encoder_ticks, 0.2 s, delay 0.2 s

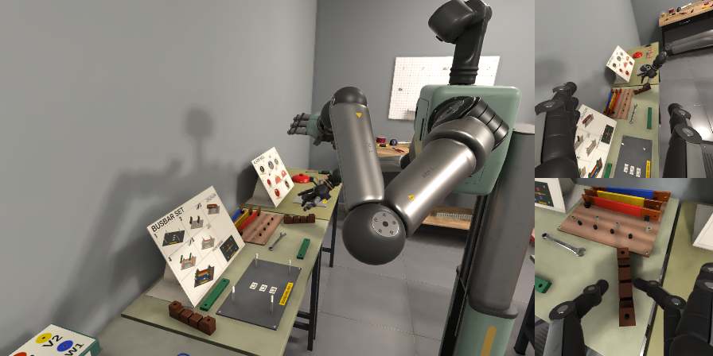R joints -5 44 6 81 -47 -7 121, 556 -446 932, 66 32 -68, 43 -90 -1, 35, tips 0 -32 144, 23 102 130, 0 21 145, -23 102 130. L joints 42 52 -14 144 -65 0 162, 434 46 1381, 37 -85 -37, -88 -21 -42, 126, tips 0 76 145, 23 -74 147, 0 -74 147, -23 -74 147. Torso joints 933. Base. Camera 258 993 1548, 31 -90 -31, -94 -33 1
1992,2547,2114,2968,1511,1968,3428,35,0,-32,144,23,102,130,0,21,145,-23,102,130,2528,2638,1891,3689,1311,2046,3895,126,0,76,145,23,-74,147,0,-74,147,-23,-74,147,933,0,0,2048

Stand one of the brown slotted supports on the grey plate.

2009,2536,2096,2937,1521,1973,3407,43,0,-31,145,23,103,128,0,29,146,-23,103,128,2528,2638,1891,3688,1310,2046,3895,126,0,76,145,23,-74,147,0,-74,147,-23,-74,147,933,0,0,2048
